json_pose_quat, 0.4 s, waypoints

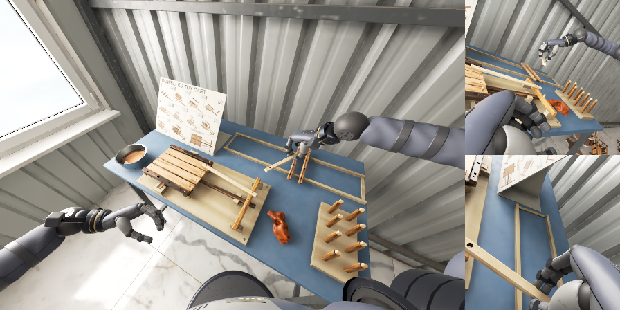R 505 -287 149, 0 0 -100, 91 42 0, 9, tips 15 34 124, 23 59 125, 7 58 125, -10 42 56, -22 41 51. L 296 195 114, -59 -73 -33, -73 66 -16, 20, tips 15 -29 124, 21 -64 126, 4 -64 125, -12 -65 122, -28 -67 110. Base. Camera 129 -9 580, 68 -8 -73, -11 -99 0
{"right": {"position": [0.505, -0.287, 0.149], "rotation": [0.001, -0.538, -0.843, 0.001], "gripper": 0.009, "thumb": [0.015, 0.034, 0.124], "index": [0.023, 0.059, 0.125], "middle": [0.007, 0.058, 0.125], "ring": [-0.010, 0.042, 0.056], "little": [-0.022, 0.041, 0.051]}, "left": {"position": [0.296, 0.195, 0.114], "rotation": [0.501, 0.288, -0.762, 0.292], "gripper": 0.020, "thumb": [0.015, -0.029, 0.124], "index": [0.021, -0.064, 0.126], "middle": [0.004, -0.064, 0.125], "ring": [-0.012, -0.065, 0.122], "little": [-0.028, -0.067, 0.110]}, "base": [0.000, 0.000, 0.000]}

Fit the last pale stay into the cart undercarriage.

{"right": {"position": [0.486, -0.184, 0.149], "rotation": [0.002, -0.659, -0.752, -0.001], "gripper": 0.000, "thumb": [0.016, 0.046, 0.121], "index": [0.023, 0.054, 0.123], "middle": [0.005, 0.053, 0.122], "ring": [-0.010, 0.044, 0.056], "little": [-0.021, 0.041, 0.052]}, "left": {"thumb": [0.015, -0.029, 0.125], "index": [0.021, -0.063, 0.125], "middle": [0.004, -0.064, 0.126]}}
